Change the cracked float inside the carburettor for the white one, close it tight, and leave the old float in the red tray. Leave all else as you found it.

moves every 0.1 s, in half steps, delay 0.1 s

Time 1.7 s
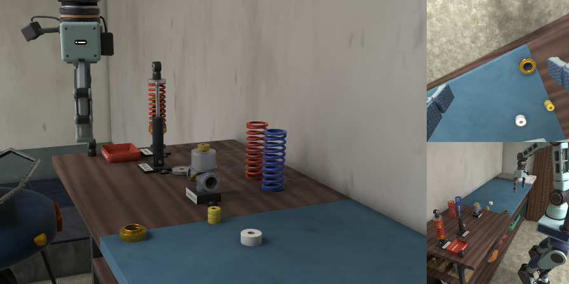C514 R451555486499600500480500598138e376443501

hold
B503501506
B510502521
B517505539
B522506550
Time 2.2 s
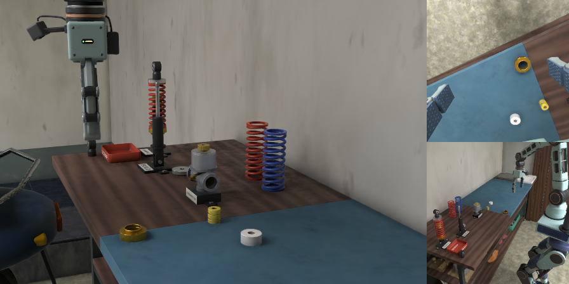C514 R454555491500600500476500597138e378443503

B523507550
B518505539
B510503522
hold
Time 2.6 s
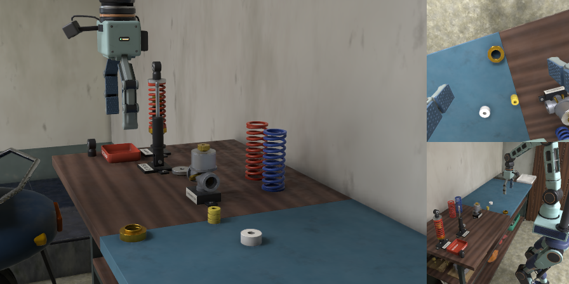C514 R463555510499600499464500593138e386443512

hold
hold
hold
hold
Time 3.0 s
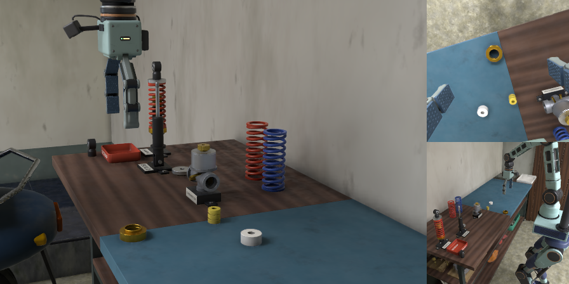C514 R463555511499600500463500593138e386443513

R515502522500510500482
R533504543500522500500
R548506563500530500500
R554506572500534500500
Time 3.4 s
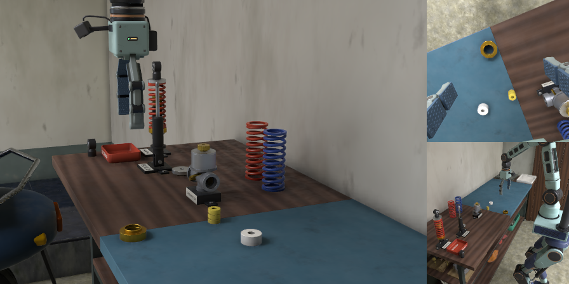C514 R468556517499600499474500596124e389444514

R556506576502536500500
R556506578502536498500
R556506576500536498500
R556506578500536498500
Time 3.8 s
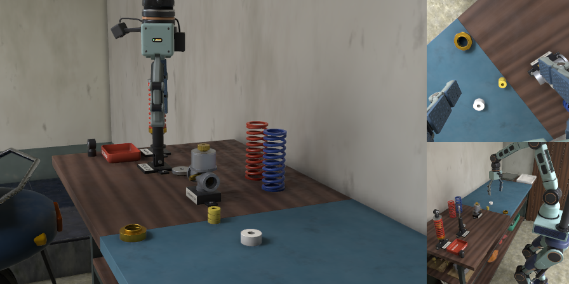C514 R480557534499600500501500600120e401449521

R558508578502538498500
R556506572502536498500
R548504563502530498500
R540504553502524498500
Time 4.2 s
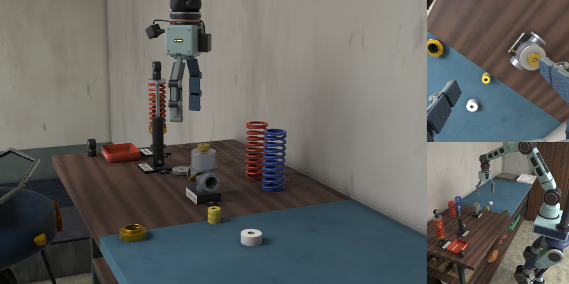C514 R491558548500600499525501597120e412457530

R521502527502514500500
hold
R500500498
hold
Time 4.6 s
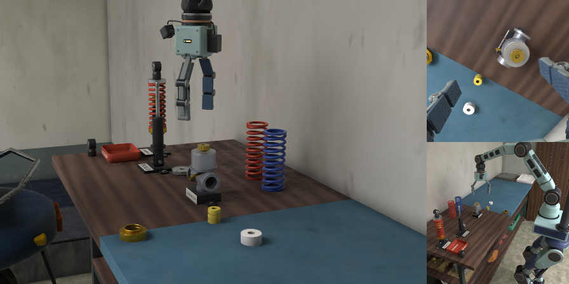C514 R497559555499600500537500593120e416461534

R500502502500502498460
R504506510500514500460
R509512522500526500460
R511518528500532500460
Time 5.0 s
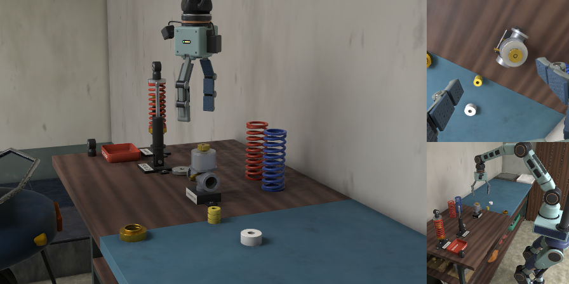C514 R497559557500600500544500590108e416462534

R509516528500532500460
R509518526500534500460
R509522524500534500470
R507526518500534500500
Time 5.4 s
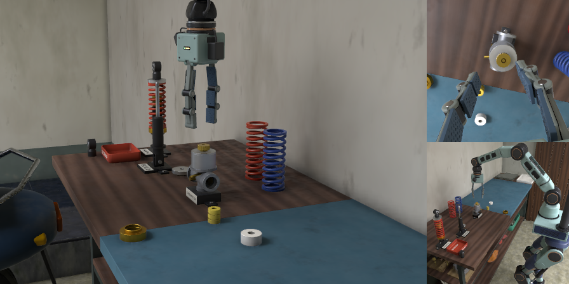C514 R500564563500600500565500576052e419466539

R506526512500530500500
R502518506500518500500
hold
hold
